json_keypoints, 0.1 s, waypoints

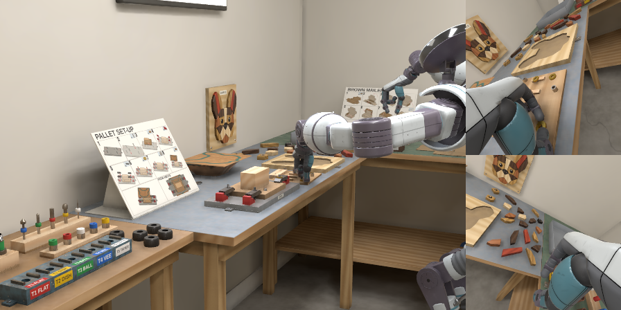R 569 -333 224, -1 0 -100, 100 -1 -1, 14, tips 22 34 153, 23 82 155, 8 55 93. L 573 376 7, 4 -2 -100, -79 61 -4, 5, tips 25 -40 133, 27 -76 135, 9 -54 88. Base. Camera -806 2355 555, 65 -74 -18, -75 -66 -1
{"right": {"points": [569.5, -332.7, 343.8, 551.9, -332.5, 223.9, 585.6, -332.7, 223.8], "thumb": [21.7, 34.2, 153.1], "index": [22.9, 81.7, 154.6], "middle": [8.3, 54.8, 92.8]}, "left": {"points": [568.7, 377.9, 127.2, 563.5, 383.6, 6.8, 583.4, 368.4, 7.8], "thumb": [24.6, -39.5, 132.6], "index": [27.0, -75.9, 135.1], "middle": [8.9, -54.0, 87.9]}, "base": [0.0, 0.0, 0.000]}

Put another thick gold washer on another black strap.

{"right": {"points": [568.3, -331.0, 344.1, 551.4, -331.6, 224.1, 585.4, -331.9, 224.1], "thumb": [21.0, 33.9, 153.2], "index": [22.8, 81.6, 154.5], "middle": [8.3, 55.1, 92.3]}, "left": {"points": [569.2, 377.6, 141.5, 565.6, 382.0, 21.2, 581.6, 370.0, 22.0], "thumb": [25.1, -43.8, 131.1], "index": [26.9, -70.0, 132.9], "middle": [8.9, -54.0, 83.9]}, "base": [0.0, 0.1, 0.000]}
